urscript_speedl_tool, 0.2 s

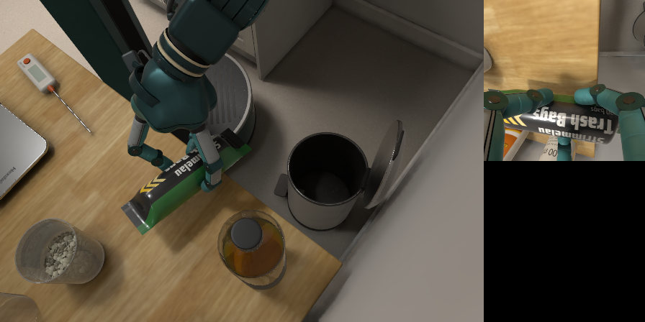R -134 454 202, -11 93 -34, 96 19 21, 46, tips 0 -24 147, 20 11 147, -41 24 153. Camera 1412, -11 91 40, 99 12 0

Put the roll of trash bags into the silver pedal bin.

speedl(in_tool([-0.021, 0.238, -0.052, 0.29, -0.32, 0.17]), a=5)
rq_move(201)
set_thumb([0.000, 0.000, 0.000])
set_index([0.000, 0.000, 0.000])
set_middle([0.000, 0.000, 0.000])
